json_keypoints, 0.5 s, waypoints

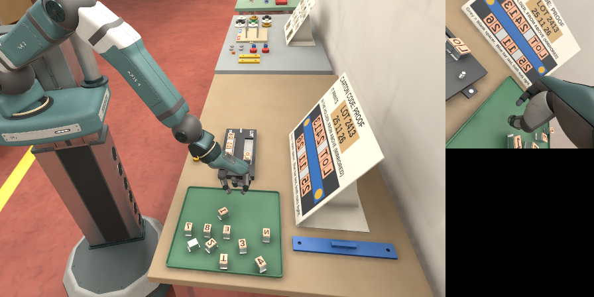R 346 568 63, 14 -1 -99, 30 95 4, 13, tips 15 27 124, 16 67 125, 6 44 71. Base. Camera 885 461 671, -77 11 -63, 18 98 -5
{"arm": {"points": [328.8, 568.7, 181.8, 341.1, 551.8, 62.5, 351.0, 583.6, 63.7], "thumb": [15.0, 27.0, 123.8], "index": [15.5, 66.9, 124.6], "middle": [6.2, 43.7, 70.6]}, "base": [0.0, 0.0, 0.000]}

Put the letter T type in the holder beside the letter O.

{"arm": {"points": [465.3, 513.1, 176.1, 490.8, 486.2, 60.8, 502.7, 517.5, 61.0], "thumb": [15.0, 28.0, 123.8], "index": [15.5, 66.0, 124.9], "middle": [6.2, 43.5, 72.3]}, "base": [-0.1, 0.0, 0.000]}
